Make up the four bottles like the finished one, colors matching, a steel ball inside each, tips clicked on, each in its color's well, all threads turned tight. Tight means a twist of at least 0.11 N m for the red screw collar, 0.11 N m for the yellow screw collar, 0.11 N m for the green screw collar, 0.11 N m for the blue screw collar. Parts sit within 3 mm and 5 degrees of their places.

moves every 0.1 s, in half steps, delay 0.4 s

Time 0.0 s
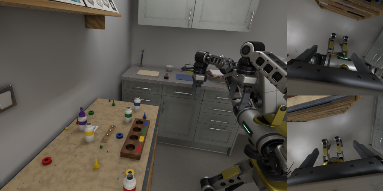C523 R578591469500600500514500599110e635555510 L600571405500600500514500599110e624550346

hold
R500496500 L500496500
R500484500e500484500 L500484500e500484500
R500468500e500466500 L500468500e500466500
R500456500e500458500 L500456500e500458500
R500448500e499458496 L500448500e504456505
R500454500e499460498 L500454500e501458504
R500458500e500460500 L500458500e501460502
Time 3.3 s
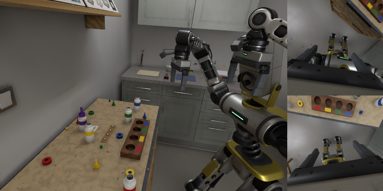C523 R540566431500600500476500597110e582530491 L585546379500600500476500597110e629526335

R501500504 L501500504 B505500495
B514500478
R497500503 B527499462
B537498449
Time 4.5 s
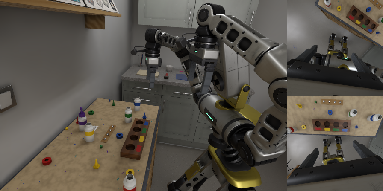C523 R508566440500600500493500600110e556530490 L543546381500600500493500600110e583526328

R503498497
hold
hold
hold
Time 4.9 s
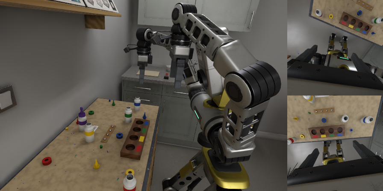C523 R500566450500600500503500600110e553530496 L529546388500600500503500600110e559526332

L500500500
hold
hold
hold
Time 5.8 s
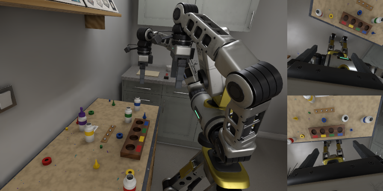C523 R500566450500600500503500600110e553530496 L529546387500600500503500600110e560526332

R467592545e477546541 L458580452500520500500e478544448
R464594544e470554542 L456580453500520500500e479546452
R464594544500500500460e475550535 L456580453500520500500e482546455
R467592542500500500460e477550531 L458580455500522500500e483548459
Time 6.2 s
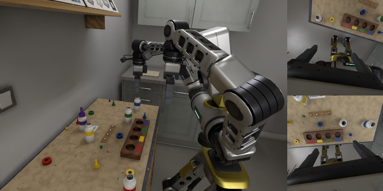C523 R494583457500600500503500600110e548536503 L522560379500600500515500599110e556531323

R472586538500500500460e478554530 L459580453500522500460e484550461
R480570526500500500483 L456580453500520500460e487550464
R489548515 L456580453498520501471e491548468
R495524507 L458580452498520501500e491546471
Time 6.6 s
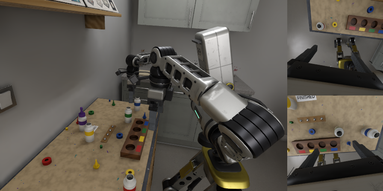C523 R486604467500600500503500600092e543547512 L513578369500600500531500595110e551542312

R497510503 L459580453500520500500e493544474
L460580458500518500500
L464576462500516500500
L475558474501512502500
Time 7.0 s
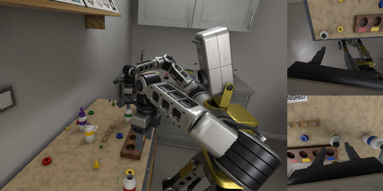C523 R482617472501600500503500600060e539556516 L503596358500600500546500589060e548553304

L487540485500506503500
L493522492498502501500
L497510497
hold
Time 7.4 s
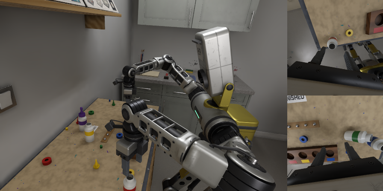C523 R482618472500600500503500600060e539556516 L495613349501600500557499582060e547562299

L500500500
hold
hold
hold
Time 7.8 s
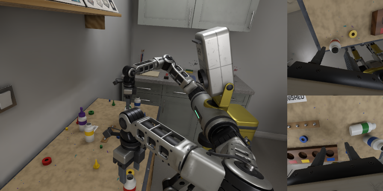C523 R482618472500600500503500600060e539556516 L494618348500600500559500581060e546565298

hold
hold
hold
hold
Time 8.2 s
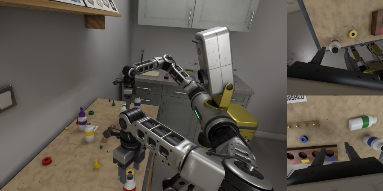C523 R482618472500600500503500600060e539556516 L494618348500600500559500581060e546565298

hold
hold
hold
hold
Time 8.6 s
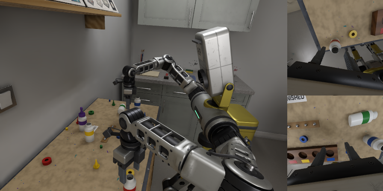C523 R482618472500600500503500600060e539556516 L494618348500600500559500581060e546565298

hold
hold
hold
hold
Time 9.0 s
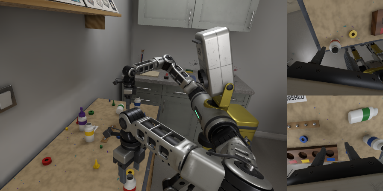C523 R482618472500600500503500600060e539556516 L494618348500600500559500581060e546565298

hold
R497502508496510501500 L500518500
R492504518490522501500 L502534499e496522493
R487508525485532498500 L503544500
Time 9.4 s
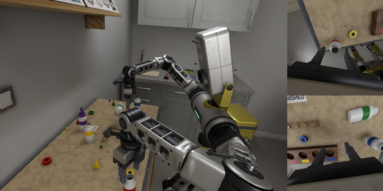C523 R482618472500600500503500600060e539556516 L494618348500600500559500581060e546565298

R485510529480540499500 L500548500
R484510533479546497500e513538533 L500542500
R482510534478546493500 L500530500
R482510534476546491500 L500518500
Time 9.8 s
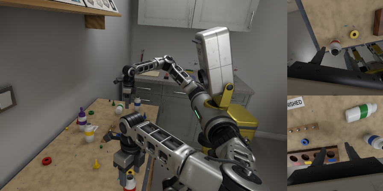C523 R481618475500600495514505599060e540557518 L494623348500600500559500581060e546567297

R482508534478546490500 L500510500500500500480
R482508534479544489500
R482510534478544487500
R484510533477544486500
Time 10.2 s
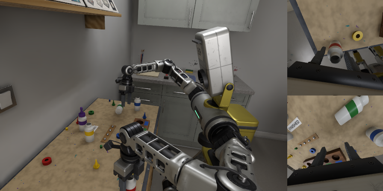C523 R477621482500598478547519586060e542564524 L494631348500600500559500581060e545571296

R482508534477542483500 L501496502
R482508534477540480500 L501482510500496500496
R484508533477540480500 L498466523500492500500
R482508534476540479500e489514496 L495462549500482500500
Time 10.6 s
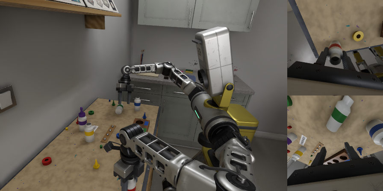C523 R473623490498593462575526560060e544570528 L494632348500600500559500581043e545571296

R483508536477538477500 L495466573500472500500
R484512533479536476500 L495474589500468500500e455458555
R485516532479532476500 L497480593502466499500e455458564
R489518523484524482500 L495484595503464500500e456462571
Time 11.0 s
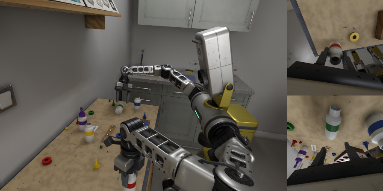C523 R469624497498585447593521529060e543574529 L494627351500600500555500584043e544569298

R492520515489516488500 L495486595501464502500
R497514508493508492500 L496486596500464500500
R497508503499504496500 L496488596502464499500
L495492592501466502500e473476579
